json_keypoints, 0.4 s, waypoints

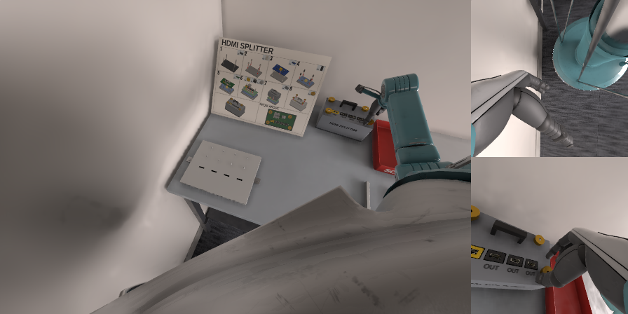R 339 -715 953, 1 -1 -100, 26 -97 1, 23, tips 13 18 125, 15 70 125, 6 44 74. L -22 257 644, -71 0 -70, -70 3 71, 96, tips 15 12 123, 21 -106 124, 4 -106 125. Base. Head -26 57. Camera 94 -29 1480, 49 -23 -84, -43 -90 0
{"right": {"points": [337.9, -714.1, 1072.8, 333.6, -694.1, 952.6, 344.9, -735.9, 953.0], "thumb": [13.4, 18.4, 125.2], "index": [15.3, 69.7, 125.2], "middle": [6.5, 43.7, 74.4]}, "left": {"points": [62.9, 257.2, 728.3, -63.2, 258.5, 685.2, 18.3, 255.2, 602.7], "thumb": [15.1, 12.0, 123.1], "index": [21.2, -105.7, 124.2], "middle": [4.1, -106.2, 125.3]}, "base": [0.0, 0.0, 0.000], "head": [-0.445, 1.001]}

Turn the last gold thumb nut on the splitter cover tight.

{"right": {"points": [328.2, -691.8, 1072.9, 325.2, -676.0, 952.7, 334.5, -710.3, 953.2], "thumb": [16.3, 25.1, 124.1], "index": [15.2, 69.5, 125.1], "middle": [6.5, 43.9, 74.5]}, "left": {"points": [63.0, 256.8, 728.5, -63.1, 258.2, 685.4, 18.4, 254.9, 602.9]}, "base": [0.1, -0.2, 0.000], "head": [-0.443, 1.001]}
